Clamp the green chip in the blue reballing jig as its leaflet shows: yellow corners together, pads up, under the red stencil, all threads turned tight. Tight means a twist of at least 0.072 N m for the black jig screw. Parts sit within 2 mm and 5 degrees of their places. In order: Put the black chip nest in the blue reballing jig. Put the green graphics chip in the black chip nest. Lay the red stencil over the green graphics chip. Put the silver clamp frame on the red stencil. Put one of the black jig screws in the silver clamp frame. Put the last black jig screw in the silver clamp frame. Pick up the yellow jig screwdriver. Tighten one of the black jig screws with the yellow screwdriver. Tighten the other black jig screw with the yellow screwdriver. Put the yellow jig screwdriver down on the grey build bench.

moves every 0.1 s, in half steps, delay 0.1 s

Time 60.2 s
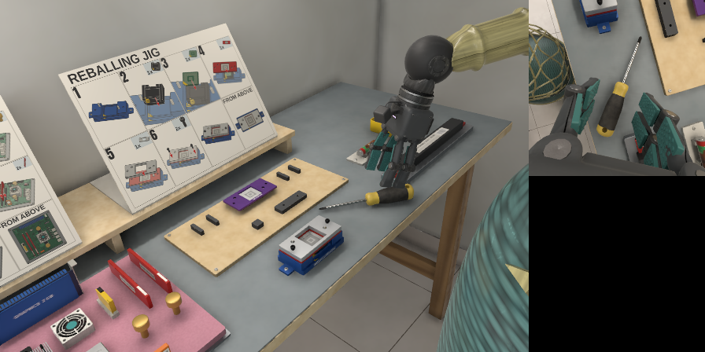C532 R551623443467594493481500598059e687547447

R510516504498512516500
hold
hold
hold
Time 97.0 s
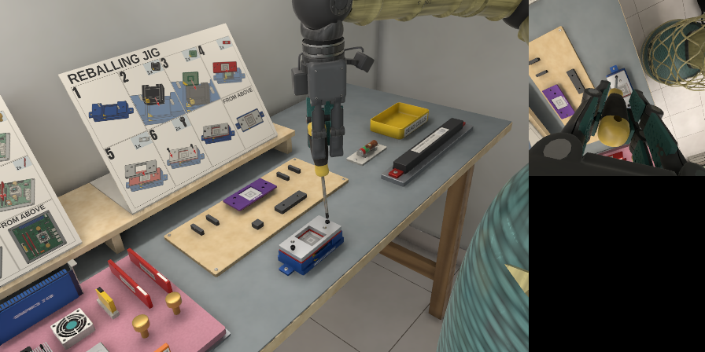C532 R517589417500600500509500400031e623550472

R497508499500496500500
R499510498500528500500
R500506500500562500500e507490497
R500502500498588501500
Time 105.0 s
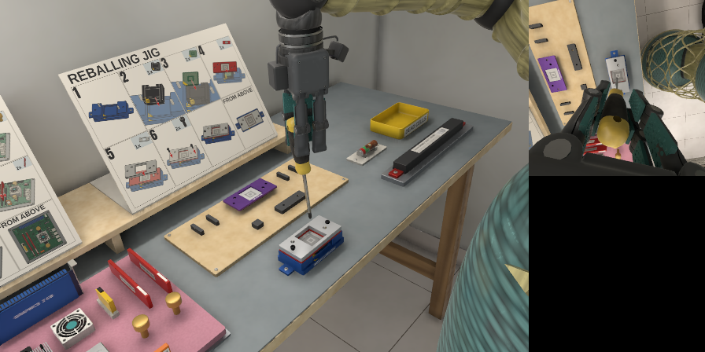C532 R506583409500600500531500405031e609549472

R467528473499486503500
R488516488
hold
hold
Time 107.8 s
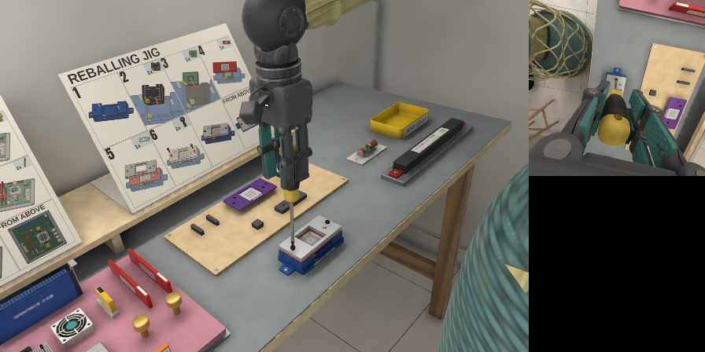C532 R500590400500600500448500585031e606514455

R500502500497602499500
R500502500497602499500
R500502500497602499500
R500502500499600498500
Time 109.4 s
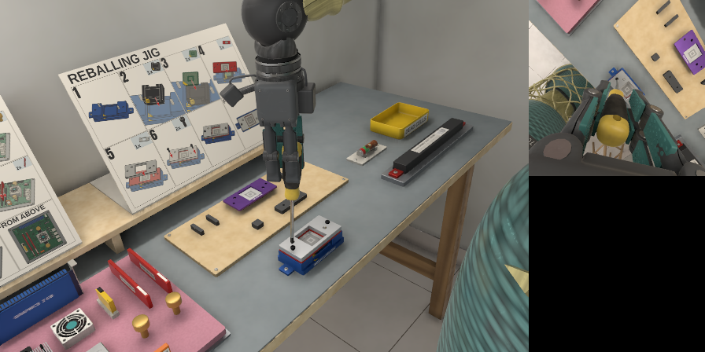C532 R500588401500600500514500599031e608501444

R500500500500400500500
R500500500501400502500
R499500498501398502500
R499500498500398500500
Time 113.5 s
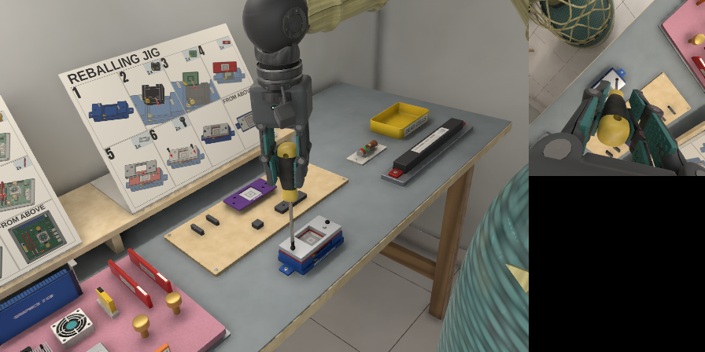C532 R500590400501600500407500536031e604523461

R498502501500608500500
R497502499500608500500
R497502499500608500500
R498502501500608500500
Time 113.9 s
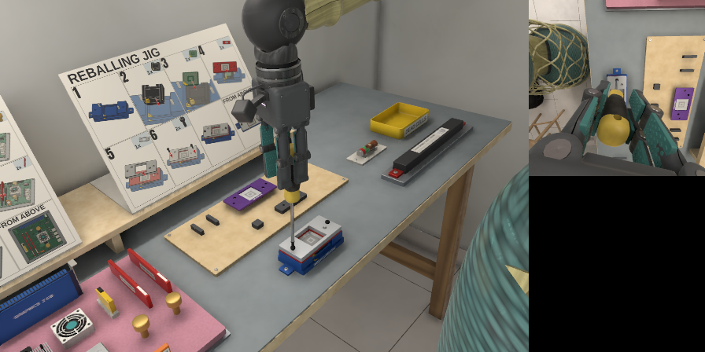C532 R499590400500600499465500594031e606512453

R500502500499608498500
R500502500499608498500e503448455
R500502500499608498500
R500502500499608498500
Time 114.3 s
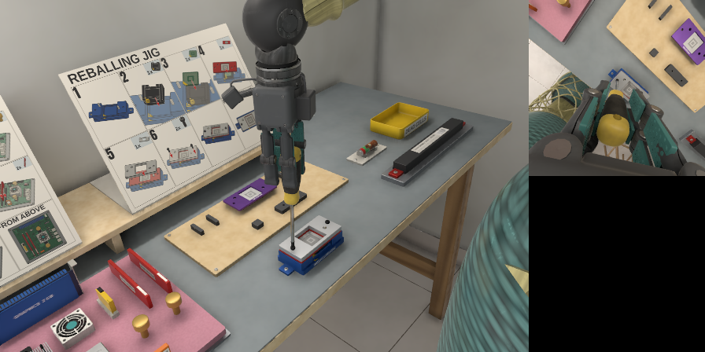C532 R499590401499600500546500589031e608499443

R499502498499608498500
R501502497499608498500
R501502497497608499500
R501502497497608499500
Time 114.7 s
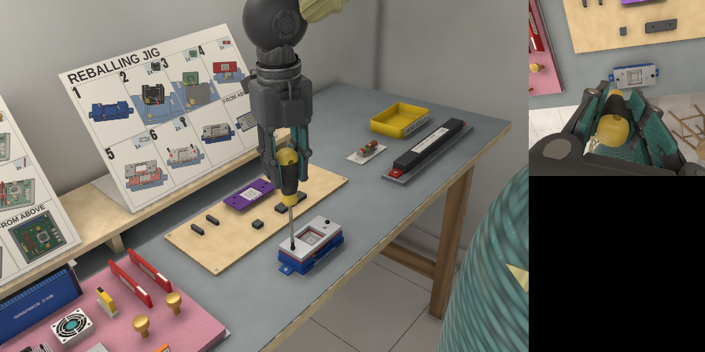C532 R500590401499600501597500525031e608486429

R499502498499606498500
R499502498499606498500
R502502499499608498500
R504502498499608498500
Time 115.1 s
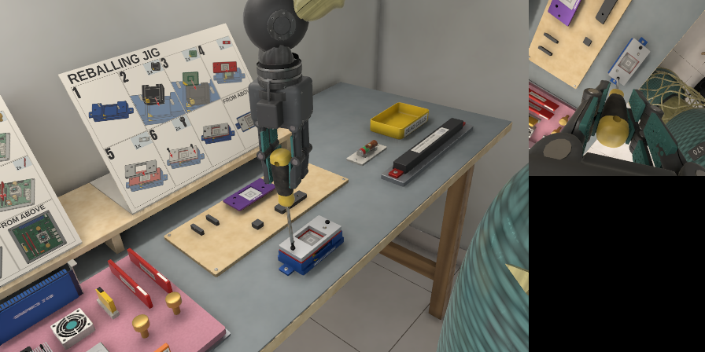C532 R500590401499600500584501445031e605474410

R504498498500582496500
R501490497500534496500e494490470
R499486498499484498500e516518543
R501492502500442500500e524534588
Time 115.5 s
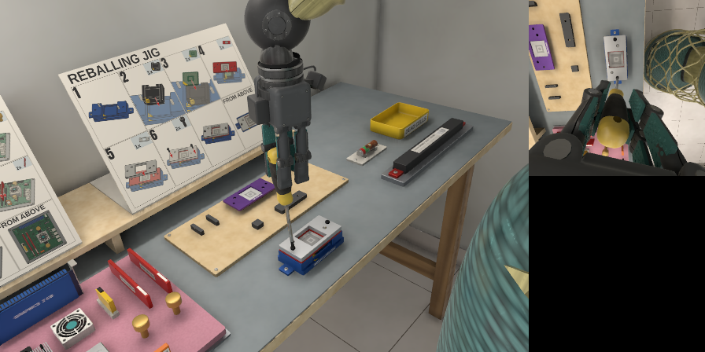C532 R500590401499600500540500408031e602468394

R502498504500418500500
R500500500500404500500
R499498498501396502500
R501500502501394502500
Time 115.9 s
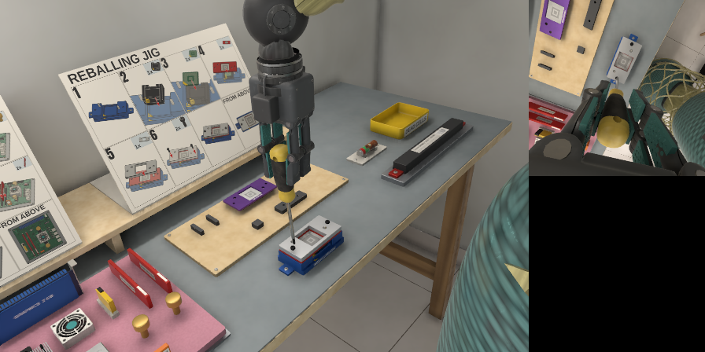C532 R500589401500600500583500445031e607476414

R501500502500394500500
R497500499500392500500
R497500499498392501500
R500500500498394501500
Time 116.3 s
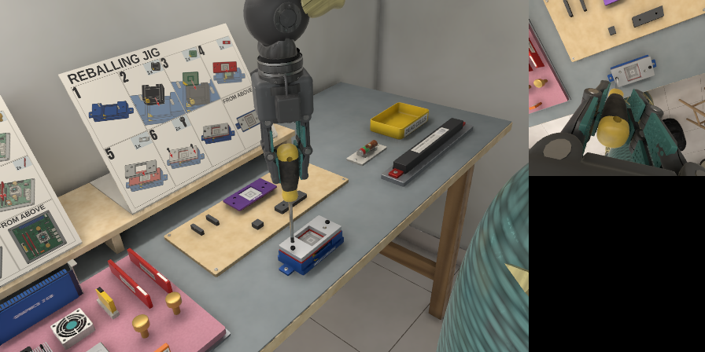C532 R500589401500600500597500525031e609489432

R501500502500394500500
R500500500501400502500
R499500498501408502500e498536531
R500500500500406500500
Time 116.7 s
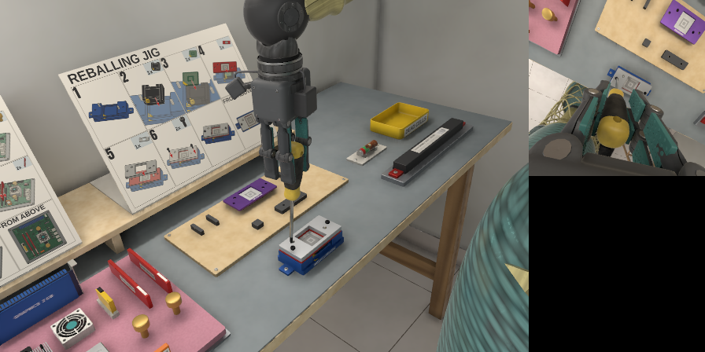C532 R500589401500600500549500587031e609502446

R500500500500398500500
R500502500500394500500
R500500500500394500500
R499500498501392502500
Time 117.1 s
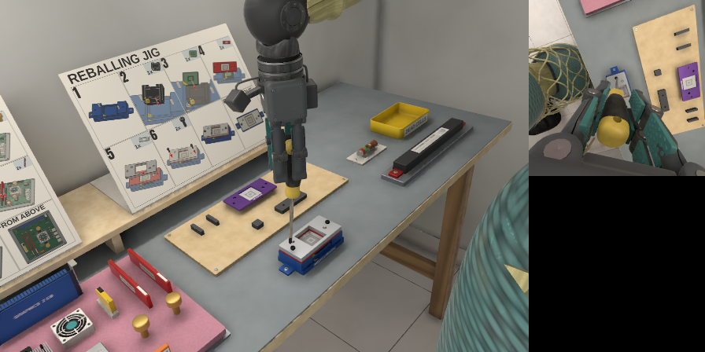C532 R500589401500600500474500597031e608512453

R500500500501392502500
R501500502500392500500
R500500500500392500500
R497502499502394499500
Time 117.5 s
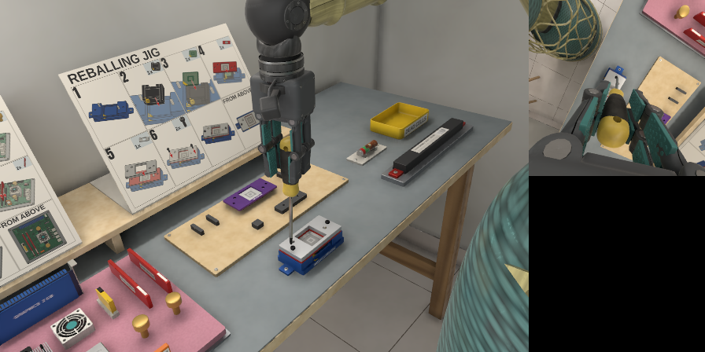C532 R500588402499600500411500546031e606523461

R499500498502394499500e482550525
R499500498500394500500
R500502500500394500500
R500500500501396502500
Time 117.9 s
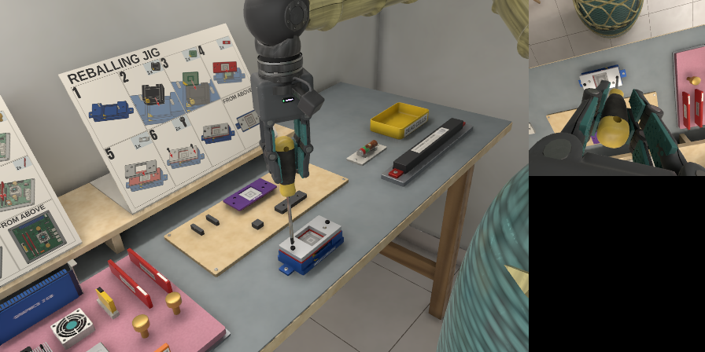C532 R500589401500600500406500466031e602534466

R500500500501398502500
R500500500500398500500
R500500500500398500500e480546515
R499500498503398501500
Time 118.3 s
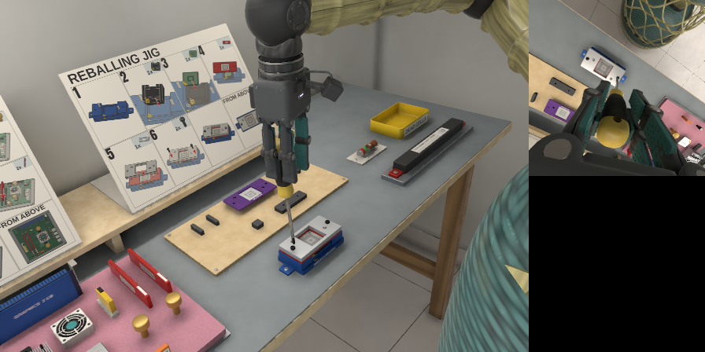C532 R500589401500600499459499409031e600543470

R499500498503398501500
R499500498500410500500
R498500501500450500500
R500500500500486500500
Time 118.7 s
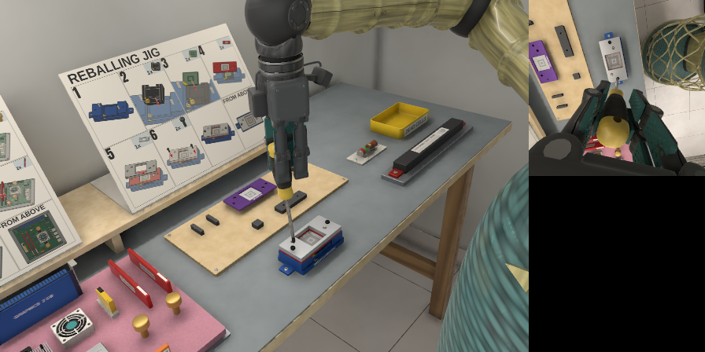C532 R500589401500600500533500406031e596552472

hold
hold
R498502496500486500500
R497506493500474500500e486518502
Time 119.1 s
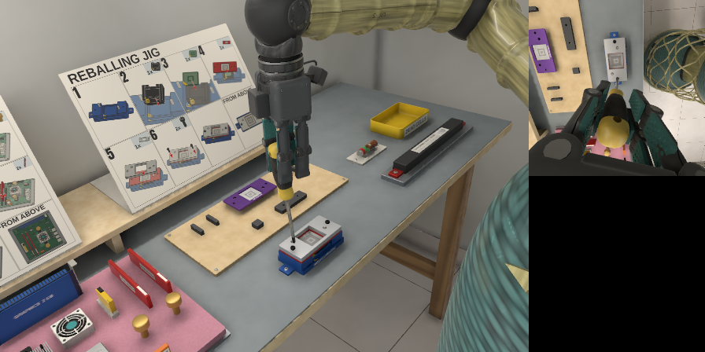C532 R500589401500600500539500408031e596553473

R497508493500494500500
R499510498500528500500
R502506499500564500500
R502502499500590500500
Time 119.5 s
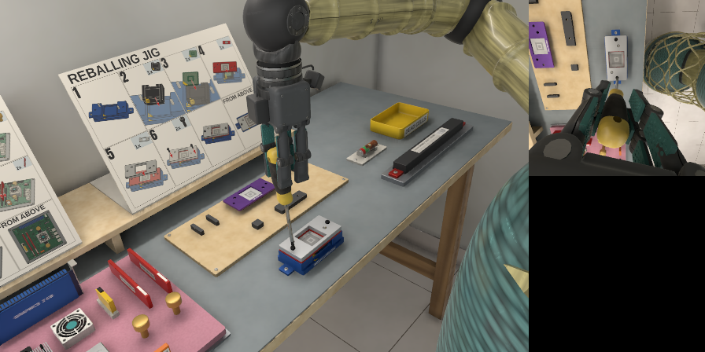C532 R500590400500600500539500408031e595554473

R502502499499600498500e513464490
R502500499498602496500
R502500499497602497500
R501502497499602498500
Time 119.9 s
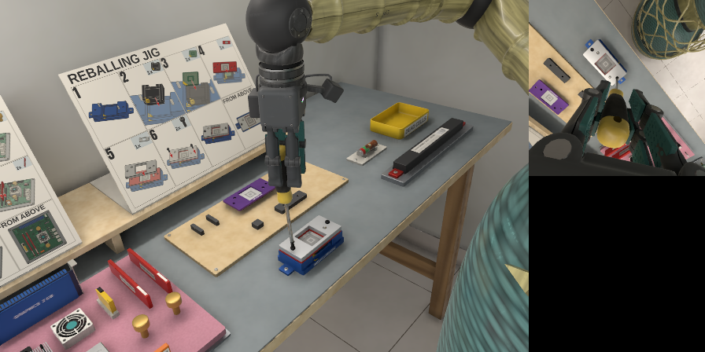C532 R500591401499600500467500406031e598546470

R500502496499604498500e511458485
R500500496497604499500
R498502496497602499500
R498502496497602499500e510462483
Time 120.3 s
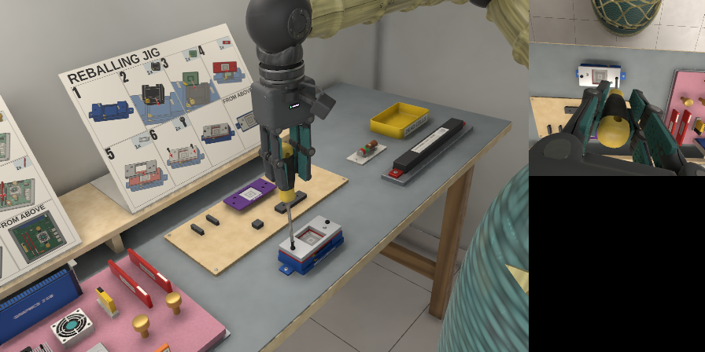C532 R500591400499600501409500458031e601536467

R498502496497604499500
R497502499497606499500
R497502499497608499500
R497502499497608499500
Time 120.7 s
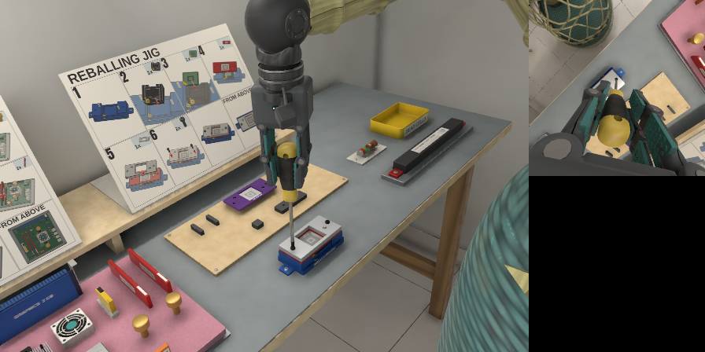C532 R500591400499600501407499537031e604525462

R497502499497608499500e508454473
R499502498497608499500
R499502498497608499500
R500502500499608498500
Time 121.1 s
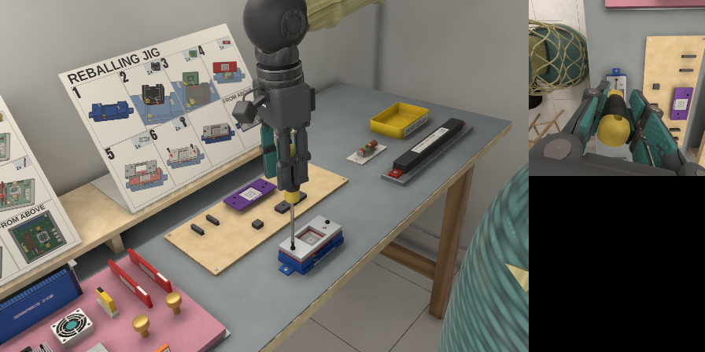C532 R500591400499600500465500594031e606514455

R500502500498608496500
R500502500497608497500e504452457
R500502500497608499500
R501502497499608498500
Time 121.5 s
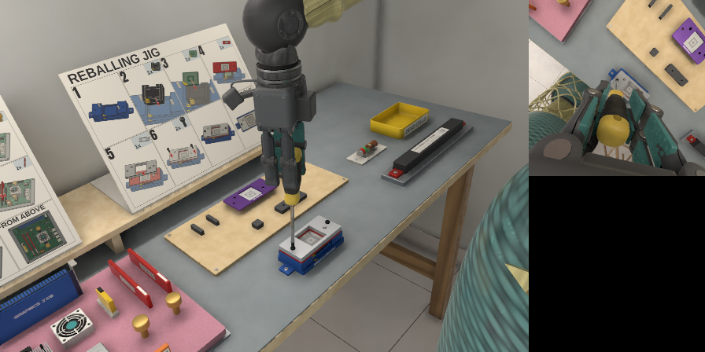C532 R500591401499600500546500589031e608502445

R501502497499608498500
R501502497499608498500
R502502499497608499500
R501502497499608498500
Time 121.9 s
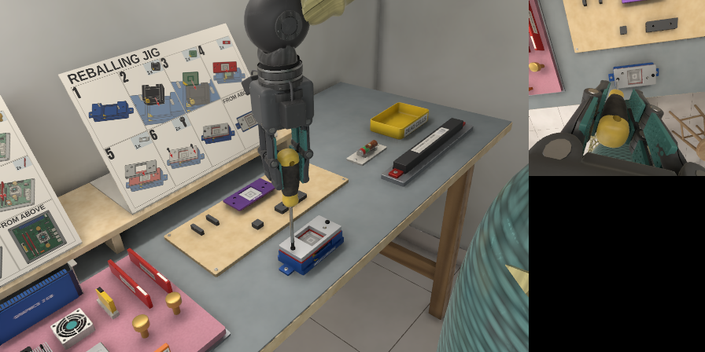C532 R500591401499600500597501525031e608489432

R499502498498608496500
R499502498498606496500
R502502499498608496500
R504502498500608496500
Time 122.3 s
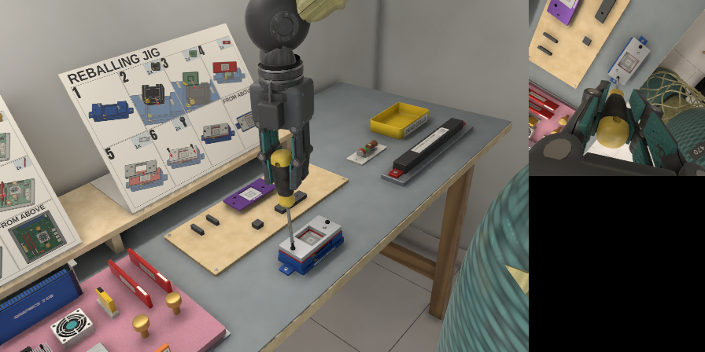C532 R500591401499600499584501445031e606476413

R503498497500580496500e481466425
R501490497e498490479
R502486499499484498500e514520548
R501492502499440498500e521540589
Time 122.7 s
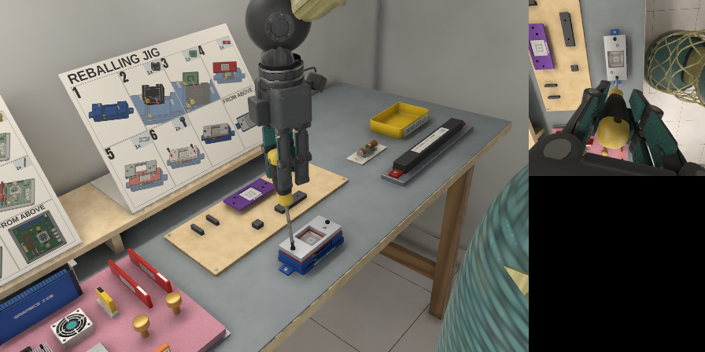C532 R500590401499600500541501409031e604469399

R499498503500414500500e518548592
R499498498500402500500
R499498498501396502500
R500500500499394503500
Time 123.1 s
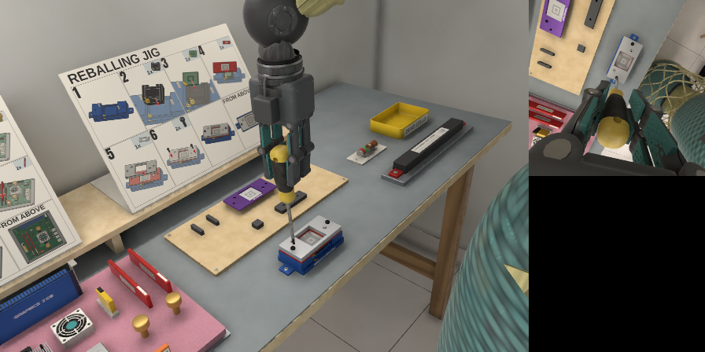C532 R500589401500600500585500447031e608479418

R500502500498392501500
R500500500500392500500
R498500501501394502500
R499500498501394502500
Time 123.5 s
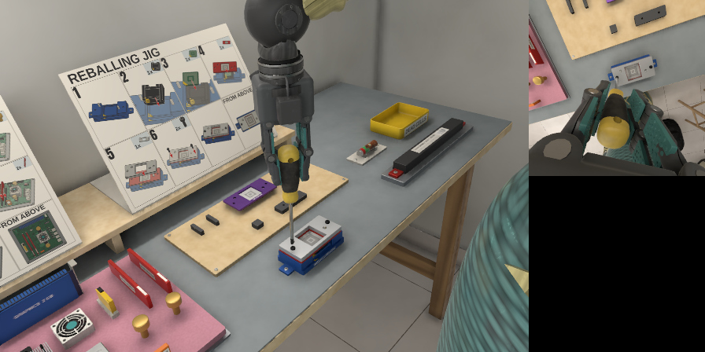C532 R501589401500600500596500527031e609492436

R500500500500394500500
R500500500500400500500e494542537
R499500498500408500500
R499500498500406500500
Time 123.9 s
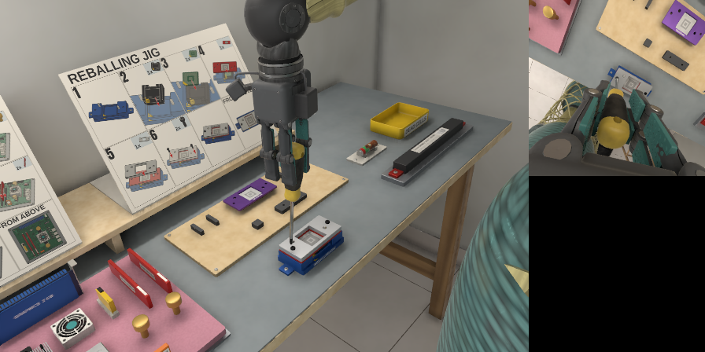C532 R500589401500600500548500588031e609504447

R498500501500398500500
R498500501500394500500
R499500498500392500500
R499500498501392502500
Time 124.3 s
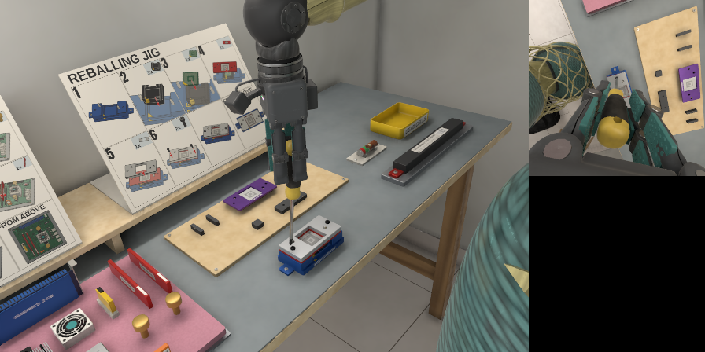C532 R500589401500600500472500596031e607514455

R500502500501392502500
R500502500500392500500
R500500500500392500500e484554529
R500500500500392500500
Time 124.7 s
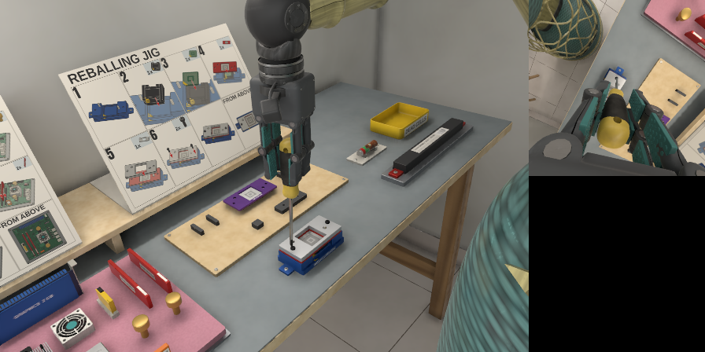C532 R500589401499600500410499544031e604525462

R500500500500394500500
R499500498500396500500
R499500498503396501500e481546517
R500500500503396501500
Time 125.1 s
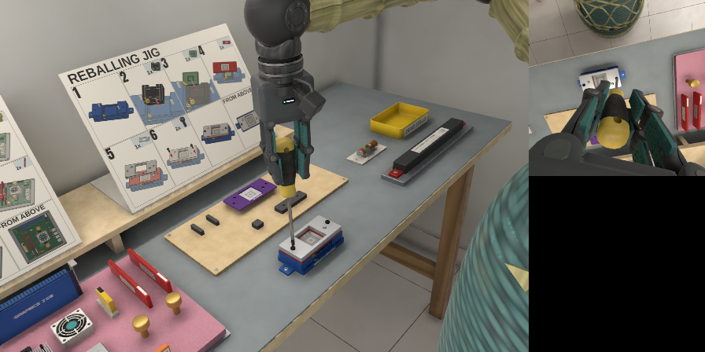C532 R500589401500600499407500464031e601536467

R500500500500396500500
R499500498500398500500
R499502498500398500500e481544512
R499500498500398500500
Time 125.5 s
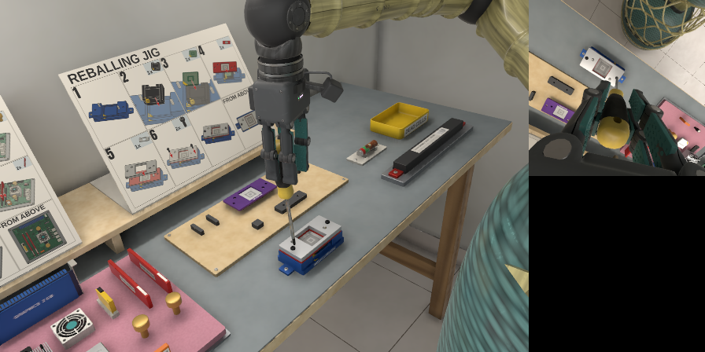C532 R500589401500600500461499408031e598546470

R498500501501398502500
R498500501501414502500
R499500498502454499500
Re494508502
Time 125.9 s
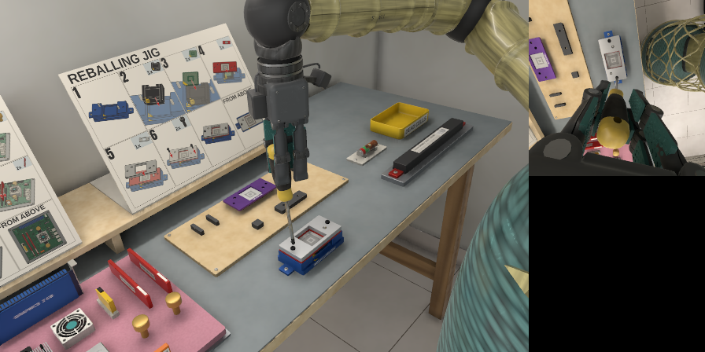C532 R500589401500600499534499406031e595554473

R499500498500500500500
R500500500
hold
hold
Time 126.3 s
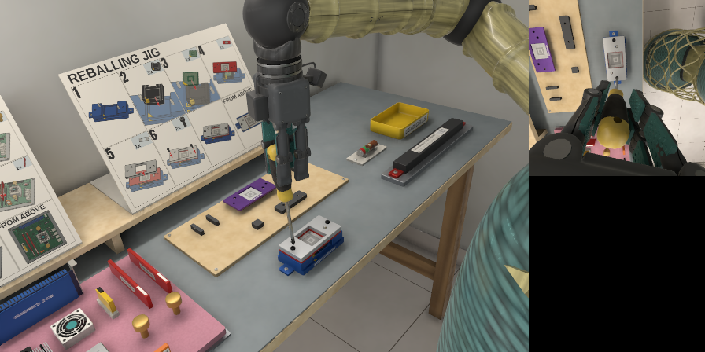C532 R500589401500600500539500408031e594555473

R499500498500488500500
R499504498500474500500
R497508499500490500500
R497510499500520500500
